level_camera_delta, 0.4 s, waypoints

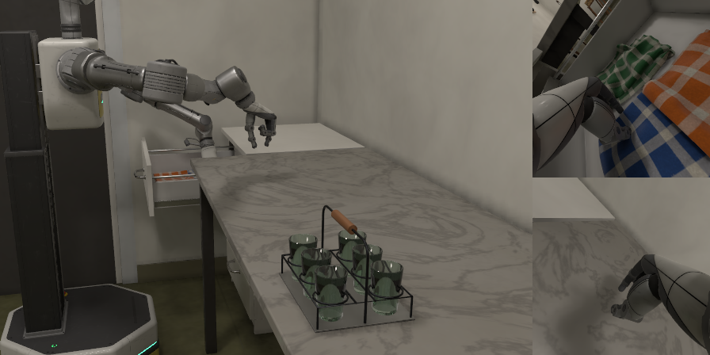R -20 396 1871, 0 100 0, 85 0 53, 17, tips 15 27 134, 16 74 136, 7 47 80, -11 43 71. L -246 700 2515, 14 99 9, -22 -6 97, 17, tips 15 -28 134, 16 -76 135, 7 -47 80, -11 -44 72. Base. Camera 1319, 0 26 96, 100 0 0

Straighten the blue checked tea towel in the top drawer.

R500499501500500500501t500500500i500500500m500500500r500500500 L500502501499500500492t501496500i501507500m500500500r500500500 B500500500
